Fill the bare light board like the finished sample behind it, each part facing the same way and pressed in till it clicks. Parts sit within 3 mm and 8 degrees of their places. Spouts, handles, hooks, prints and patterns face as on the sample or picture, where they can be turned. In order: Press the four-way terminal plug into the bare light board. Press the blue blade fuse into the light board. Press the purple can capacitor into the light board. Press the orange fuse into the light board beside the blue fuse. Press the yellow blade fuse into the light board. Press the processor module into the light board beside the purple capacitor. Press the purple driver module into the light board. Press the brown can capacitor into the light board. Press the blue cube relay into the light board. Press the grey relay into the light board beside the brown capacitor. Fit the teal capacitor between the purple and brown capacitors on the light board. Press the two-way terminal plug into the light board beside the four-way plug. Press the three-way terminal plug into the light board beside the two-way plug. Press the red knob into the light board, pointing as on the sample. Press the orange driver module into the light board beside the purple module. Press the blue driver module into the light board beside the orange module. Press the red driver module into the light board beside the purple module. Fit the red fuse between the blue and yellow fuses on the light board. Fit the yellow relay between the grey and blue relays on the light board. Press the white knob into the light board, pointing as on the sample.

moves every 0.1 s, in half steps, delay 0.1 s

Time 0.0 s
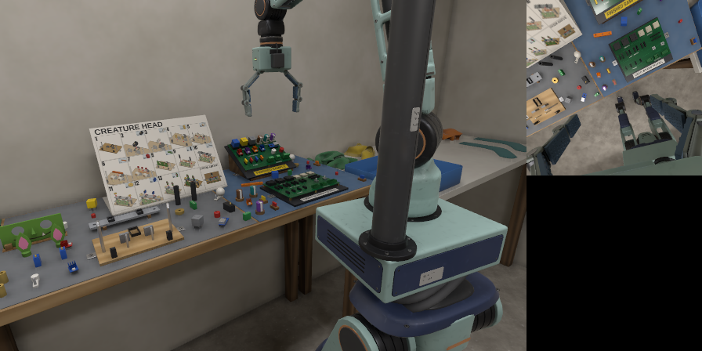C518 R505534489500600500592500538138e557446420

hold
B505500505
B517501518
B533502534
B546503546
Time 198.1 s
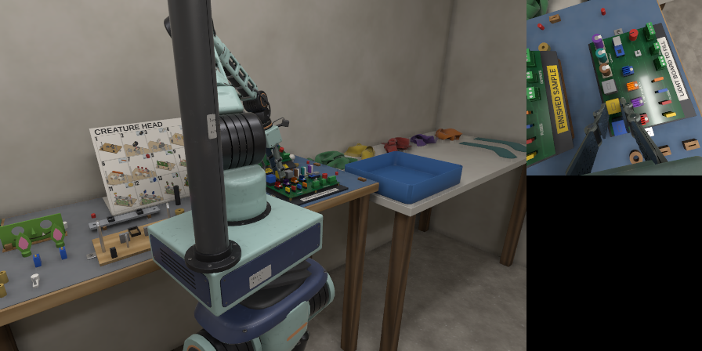C518 R509596541526595517557499418025e455476469

R501532502
R501536502
R501538502
hold
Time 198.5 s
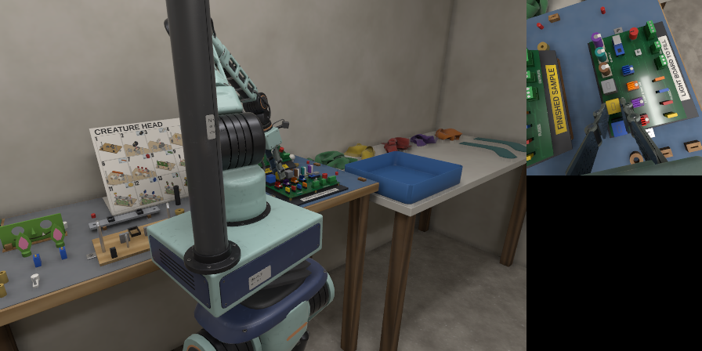C518 R509597541527595518557499418025e455477470

R502532503
hold
hold
R501514502
R500500500
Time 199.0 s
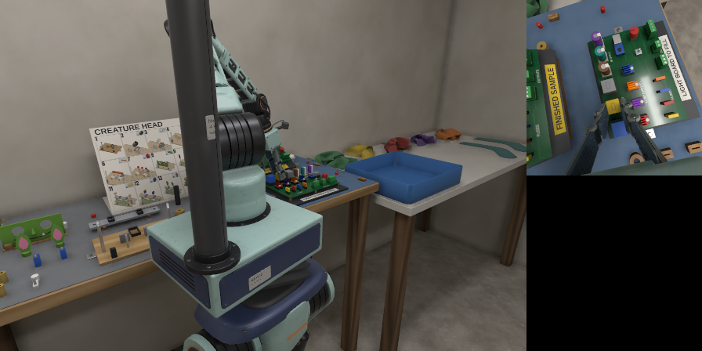C518 R509597541527595518557499418025e455477470

R499496498
hold
hold
R500496500498500501513
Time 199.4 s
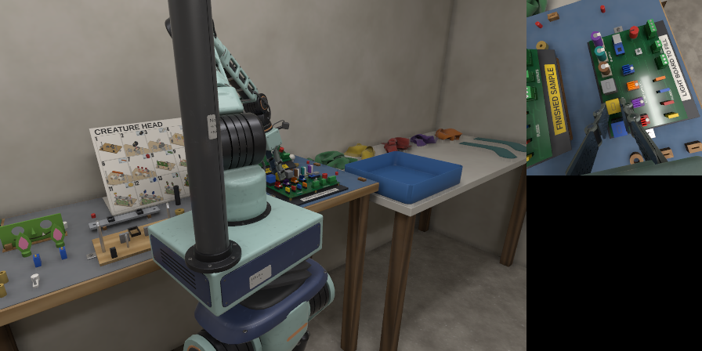C518 R509597541526595517557499418025e455476469

hold
hold
hold
hold
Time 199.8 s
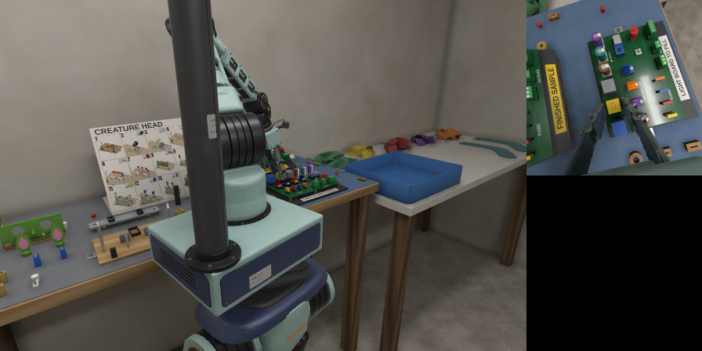C518 R509597541526595517557499418038e455476469

hold
R499492498
R499476498
R497450499e491480477
R493422497500498500500e489470464
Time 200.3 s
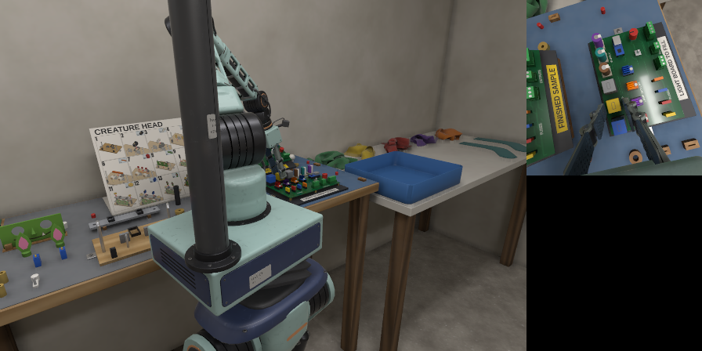C518 R509595540526595517557499418038e455475468

R472410488498494501500
R443410474496490501500
R412432461491484501500
R389468452489480502500
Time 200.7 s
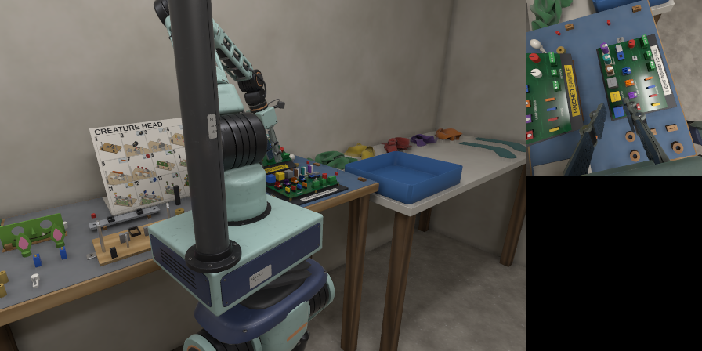C518 R503576538525595517561499420038e452466457

R379492448489476502500
R371500443489474502500
R371502443491476501500
R375502445489476502500
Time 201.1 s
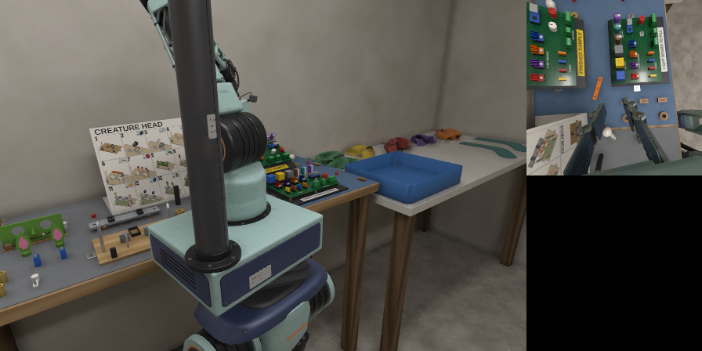C518 R477572526520597515573495432038e447460442

R372502445489476502500
R372502445491476504500e479496456
R374500444491476504500e480498460
R374500444491474504500e482498466
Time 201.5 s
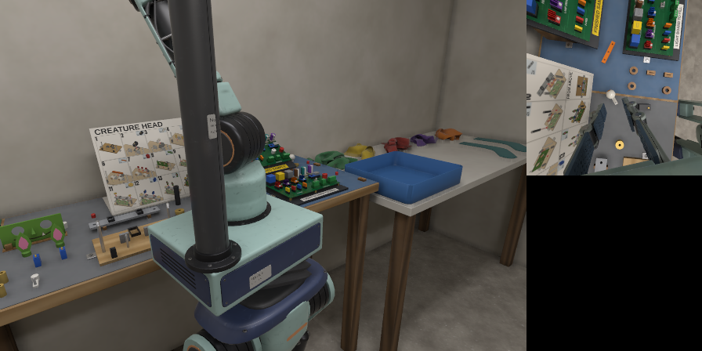C518 R450572514517598512584492447038e442458431

R373500447492474506500e482502471
R373502447492476506500e480506475
R375502445493476505500
R372500445493474505500
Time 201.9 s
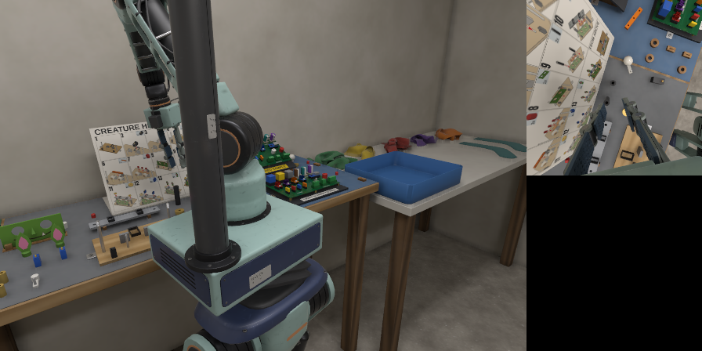C518 R422572502513599509593491464038e438458424

R372500445493474505500
R375500445493476505500
R372500445493474507500
R372502445493474507500
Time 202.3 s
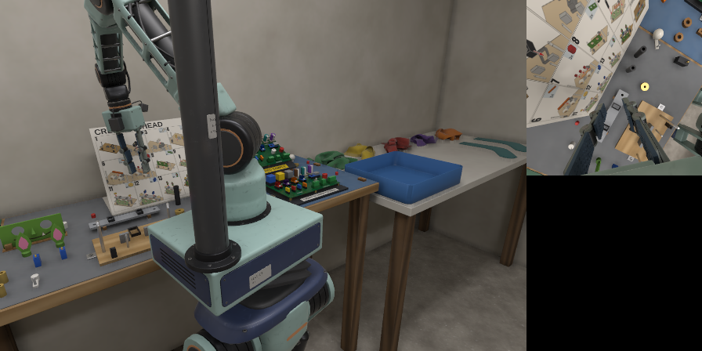C518 R395572490509599506598492483038e432462420

R372514445495474506500
R375536445496476505500
R375556445495476506500e440560498
R381572451496476508500e438568502
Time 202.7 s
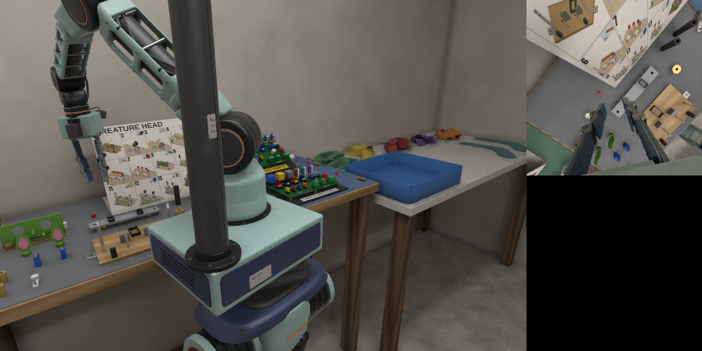C518 R367575477505600503600495503038e422470419

R401582459497480507500
R432584472499486506500
R462570487499492506500
R486546497
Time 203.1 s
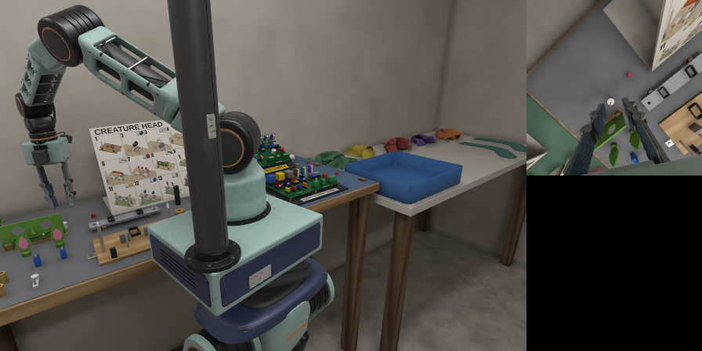C518 R346592467502600501598498517038e409485420

R498524501
R501508502
hold
hold
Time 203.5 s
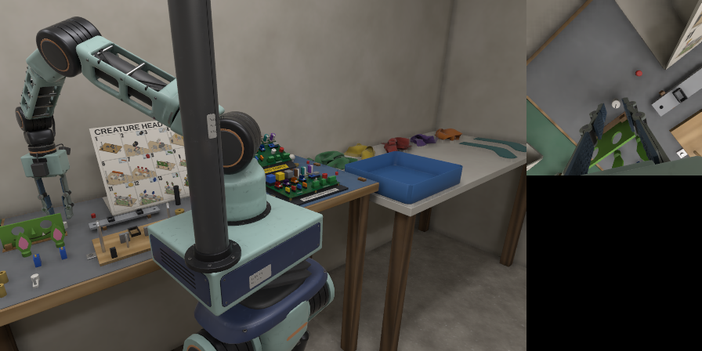C518 R344599467500600500598500519038e408488421

hold
hold
R503506498500498500500
R507512493
R505524494500498500500
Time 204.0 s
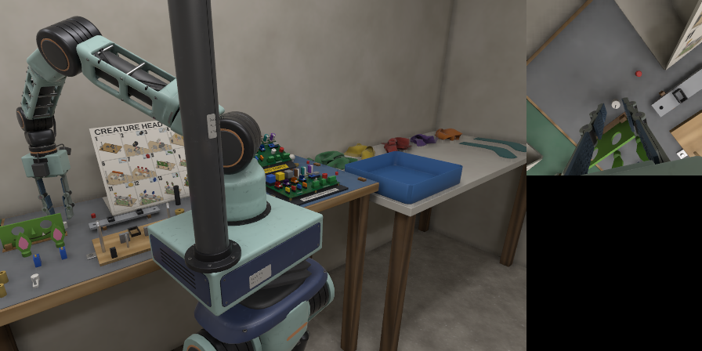C518 R345599467500600500598500519038e408488421

R501532497
R501530502
R500518500
hold
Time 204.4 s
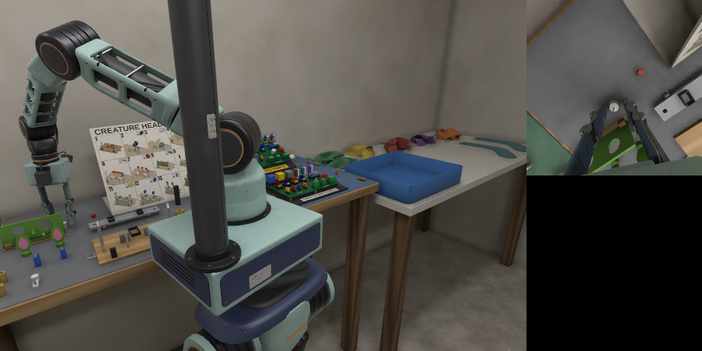C518 R345605466500600500598500520038e407490421

hold
R500500500
hold
R500500500500500500462
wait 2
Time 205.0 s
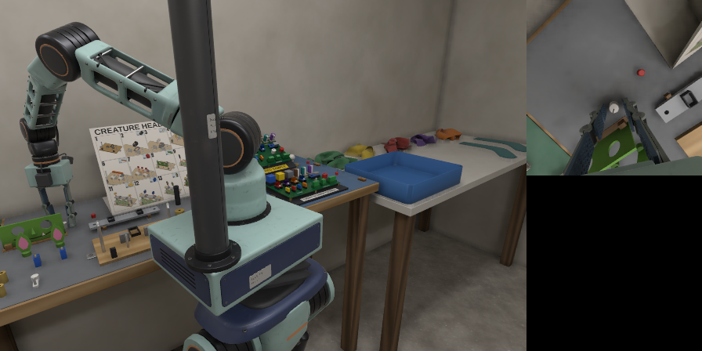C518 R345606466500600500598500520037e406490421

hold
hold
hold
hold
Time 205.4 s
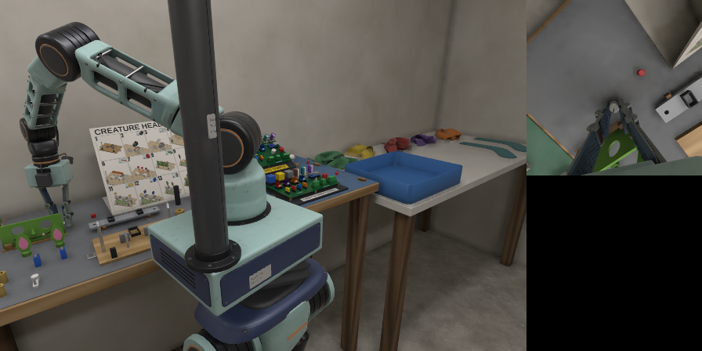C518 R345606466500600500598500520019e406490421

hold
R500498500
R504484502
R514466503500504500500
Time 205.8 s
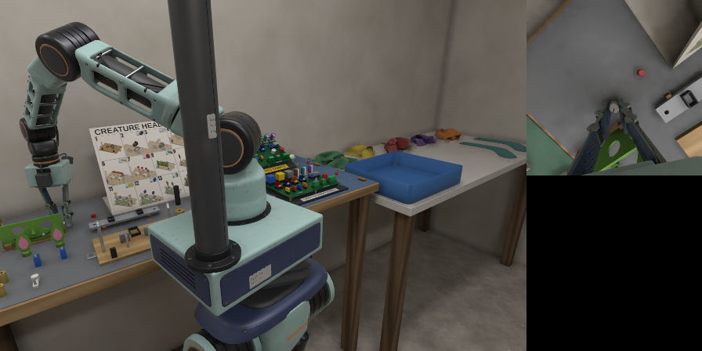C518 R345606466500600500598500520018e406490421

R543438507500514500500
R577418513500524500500
R608422520499532498500
R626448525499536498500e562428484
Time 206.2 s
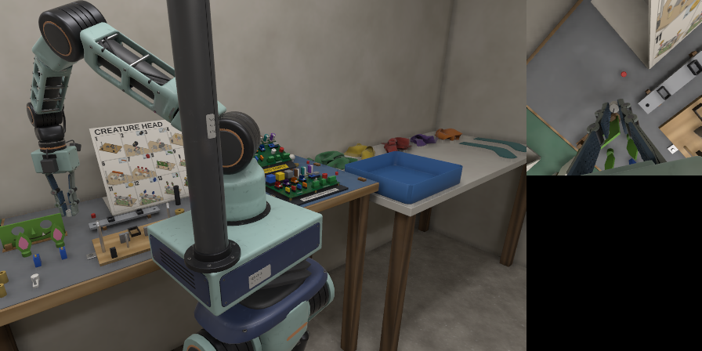C518 R354593468499600501599501510018e414478419

R630476527499540498500
R634492529498542497500
R636500532499542496500
R632502533501540497500
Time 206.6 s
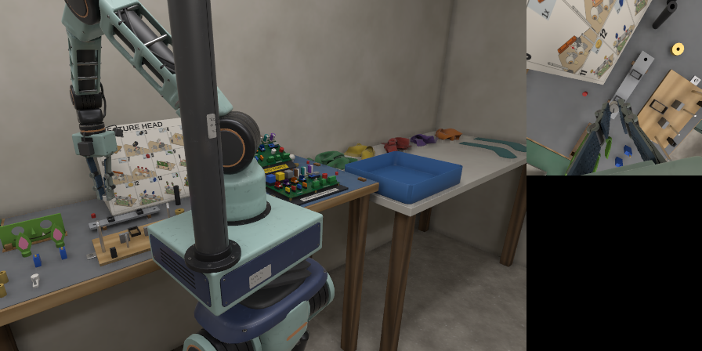C518 R382586473499600500598501481018e427465417

R632502533502540499500
R631500536499540498500
R628500538499540498500
R629500540499540498500
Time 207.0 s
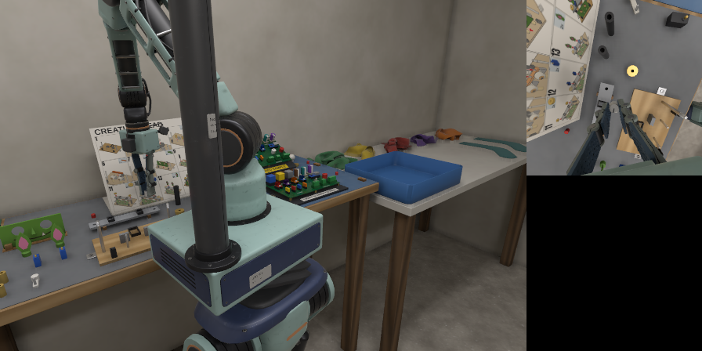C518 R411586481499600500588501453018e438458421

R629500540501540497500
R629500542501540497500e519498528
R628500545501542497500
R627500546501540497500
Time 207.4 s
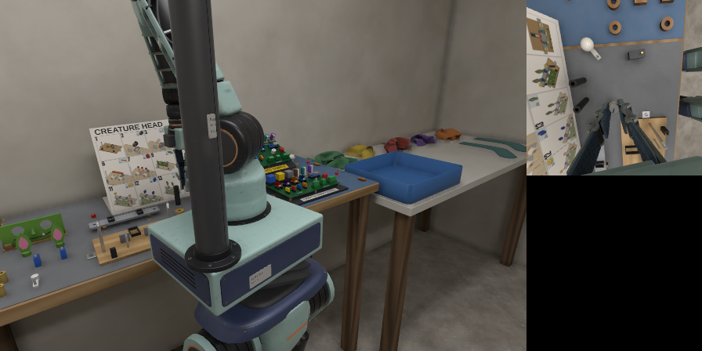C518 R439586490500600500569500428018e445455427

R628502548500540500500
R628502548500540500500
R625500550501540497500
R624498553501540497500
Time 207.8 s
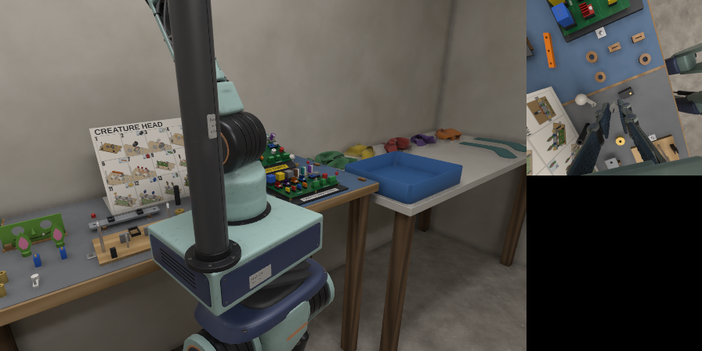C518 R467586500499600500544500410018e450457438

R625500555502540499500
R625500555502540499500
R625500557501540497500e526544579
R621500560501540497500e531550581
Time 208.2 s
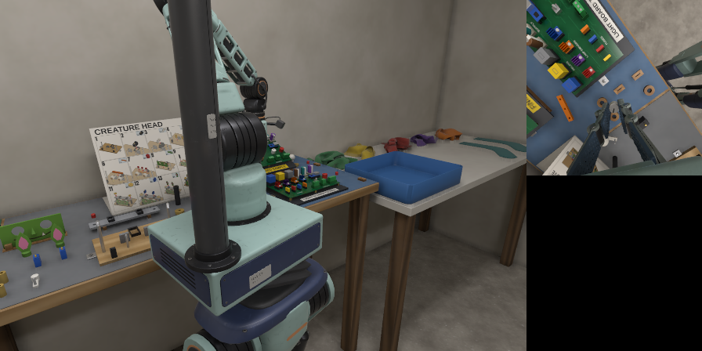C518 R491586510500600500519500402018e455463454

R619500559502540499500e543550577
R620498561502540499500
R621498562502540499500
R616500563502540499500
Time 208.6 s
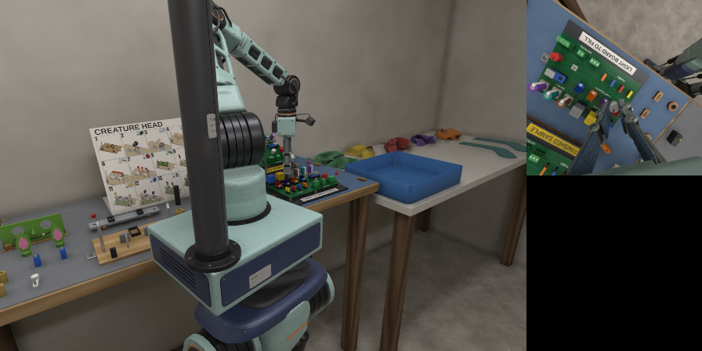C518 R520586525500600499485499401018e465475472

R602504556503534498500
R578512546503526498500
R544526528502516499500
R519538514
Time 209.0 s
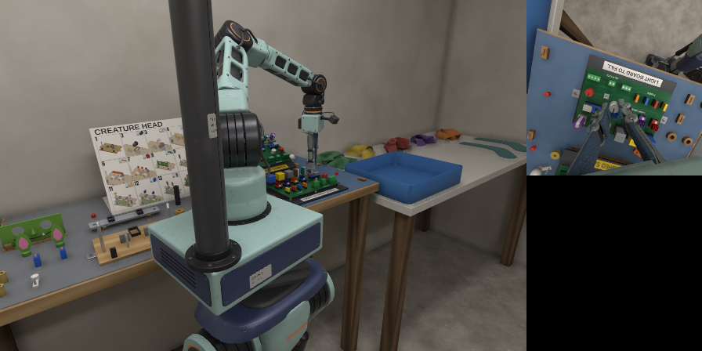C518 R542587537500600499460499408018e480487484

R505534504502502499500
R498520501
R498510501
hold
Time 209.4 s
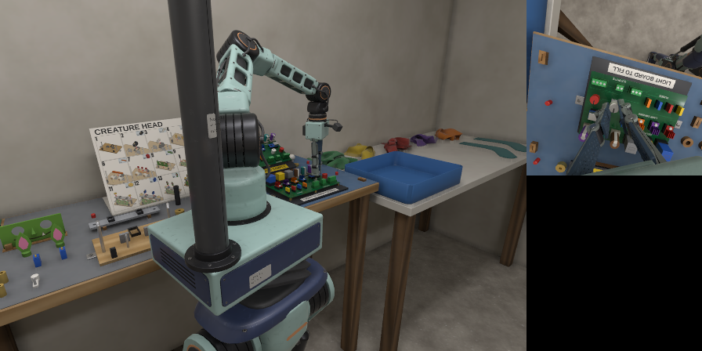C518 R545594539500600500457500410018e483492486

hold
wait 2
R500504500
R501508502
R501510502
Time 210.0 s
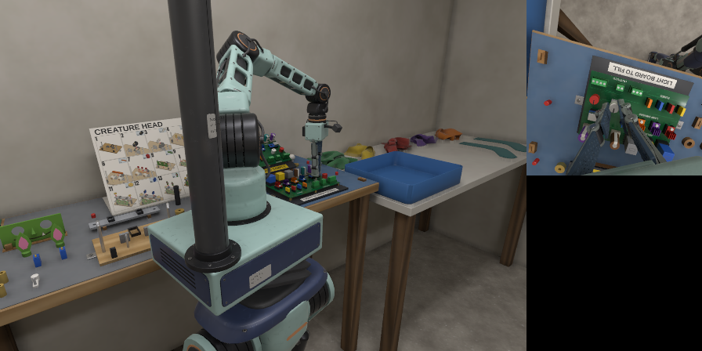C518 R545595539500600500457500410018e483492487

R500512500
R500516500e499512506
R500520500e500514507
R500520500e502512506
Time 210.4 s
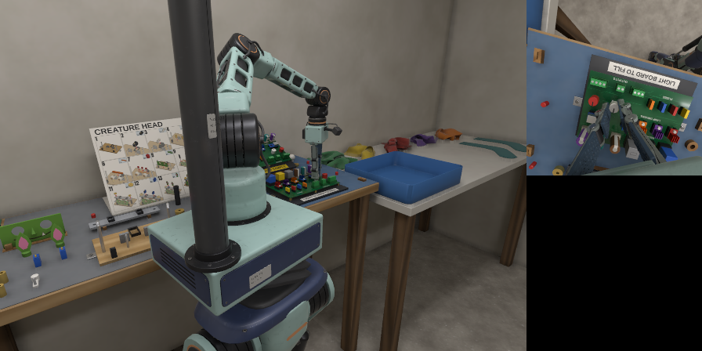C518 R545598539500600500457500410018e483494487

R500520500e502510506
R500526500e502512506
R500530500e502514506
hold
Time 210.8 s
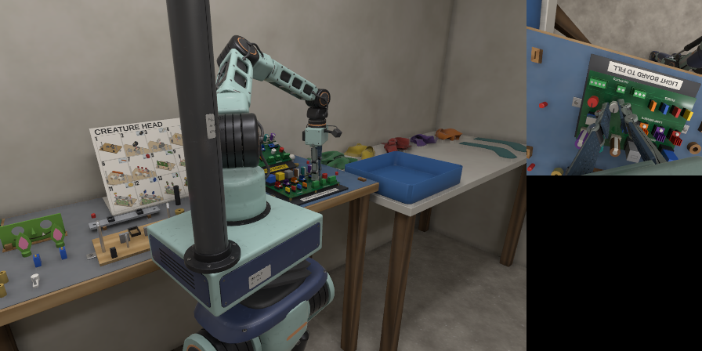C518 R545599539500600500457500410018e483495488

hold
hold
R500514500
R500500500
R500498500
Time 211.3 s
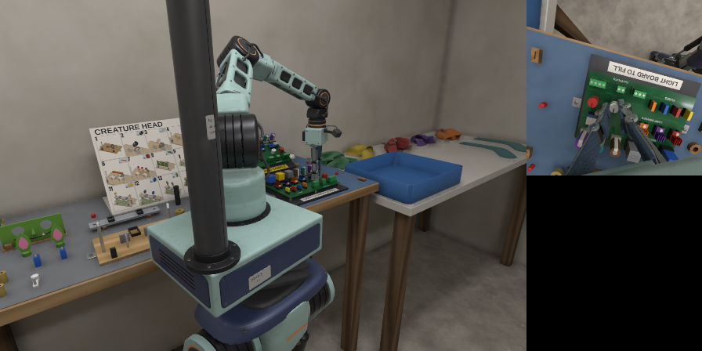C518 R545599539500600500457500410018e483495488

hold
R500496500501498502500
hold
hold
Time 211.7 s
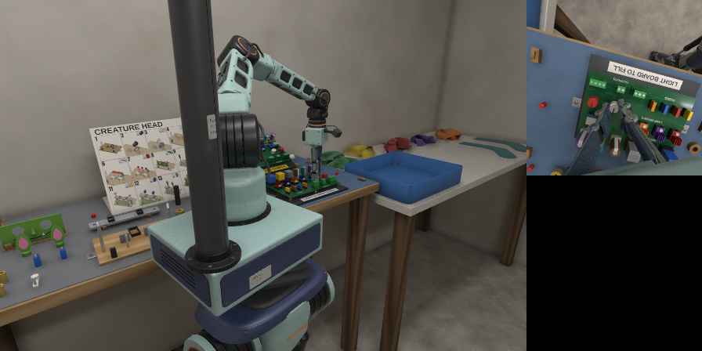C518 R545599539500600500457500410018e483494488

R500496500500500500518
hold
hold
hold
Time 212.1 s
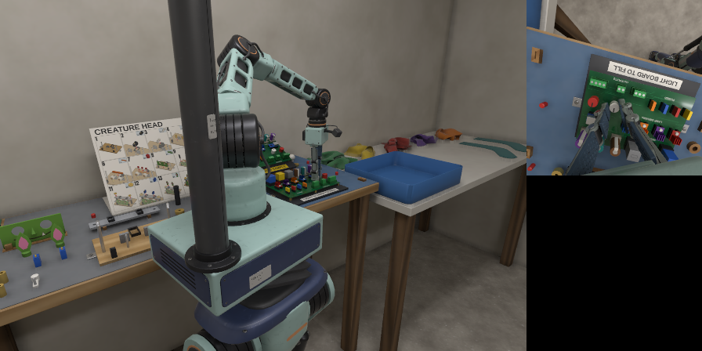C518 R545598539500600500457500410026e483494488

R500500500
R499486498
R499468498
R496440491
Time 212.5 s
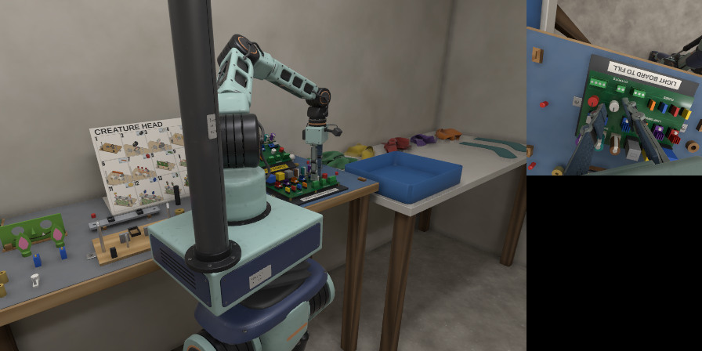C518 R545597539500600500457500410037e483493487

R492416481
R486404469
R483408461e473444460
R484430460
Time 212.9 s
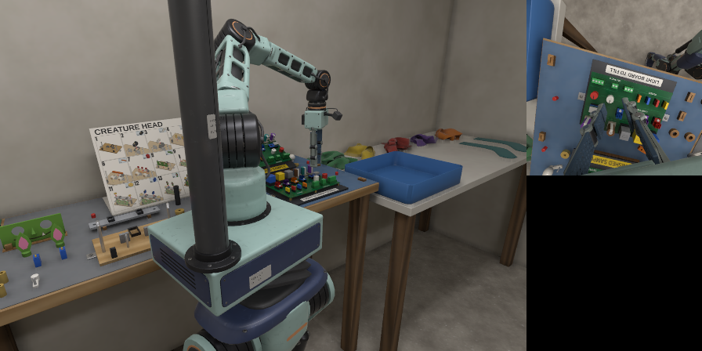C518 R544584536500600500457500410037e480483481

R486458466
R491488477
R494506487
R498508497
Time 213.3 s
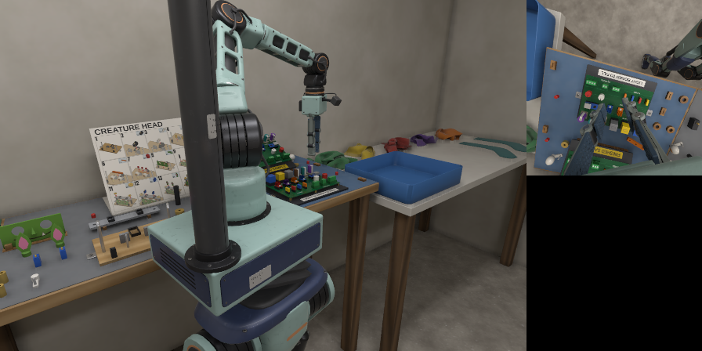C518 R540571528500600501457501410037e475475475

hold
hold
hold
hold
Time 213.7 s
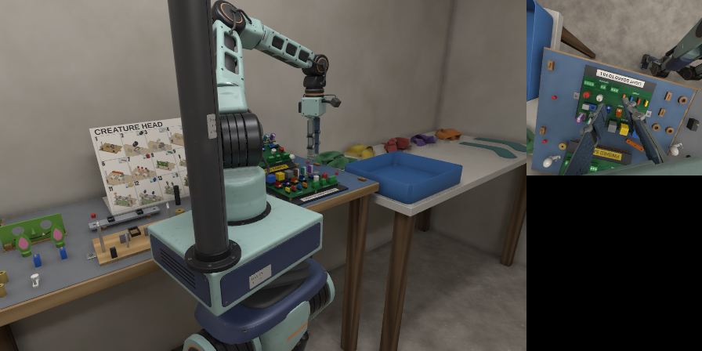C518 R540572528500600500457500410037e475476475

hold
hold
hold
hold
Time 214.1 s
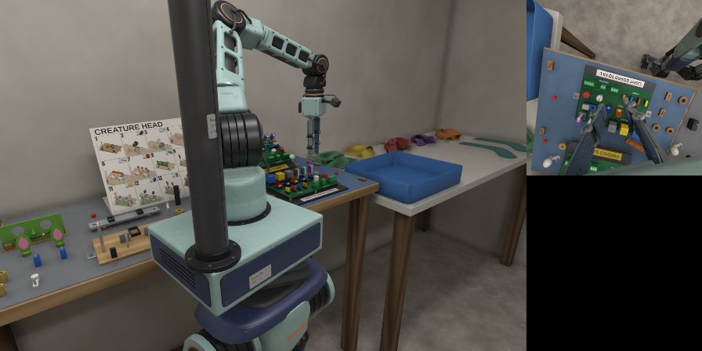C518 R540572528500600500457500410037e475476475

hold
hold
hold
hold
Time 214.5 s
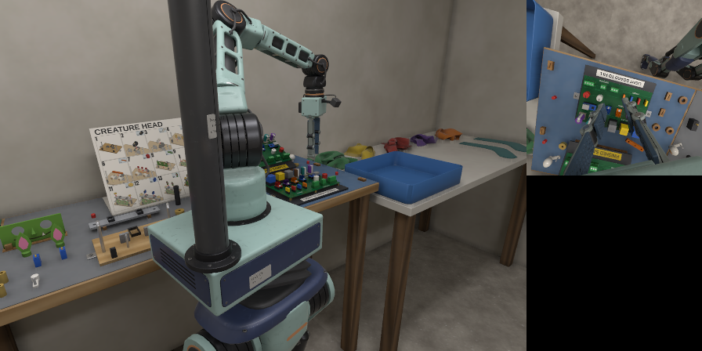C518 R540572528500600500457500410037e475476475

done
